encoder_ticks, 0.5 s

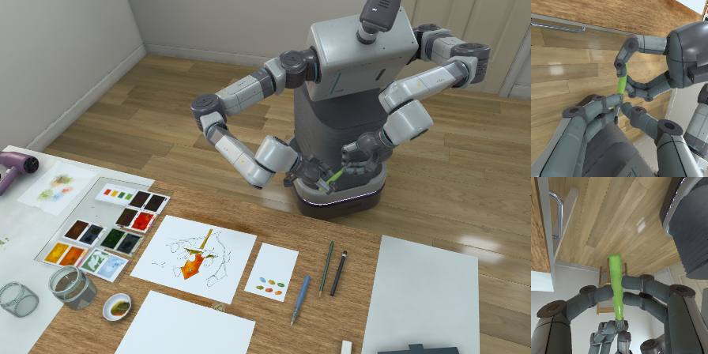R joints 101 75 -66 97 -52 80 19, 627 -271 65, 0 71 -71, -100 0 0, 7, tips 0 -15 129, 12 9 130, -12 9 131. L joints 137 -8 -86 57 134 -85 122, 632 -226 124, -37 -42 -83, -47 -68 55, 2, tips 0 11 145, 12 -8 147, -12 -9 146. Torso joints 18. Camera 1287 -560 873, -67 10 -74, 23 97 -8
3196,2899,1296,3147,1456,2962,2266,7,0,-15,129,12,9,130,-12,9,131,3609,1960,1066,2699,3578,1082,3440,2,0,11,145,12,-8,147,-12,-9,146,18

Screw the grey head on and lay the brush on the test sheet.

3194,2897,1294,3145,1454,2961,2265,0,0,-1,121,12,-1,124,-12,-2,124,3639,1957,1046,2754,3512,1101,3307,0,0,9,144,12,-7,146,-12,-6,145,19
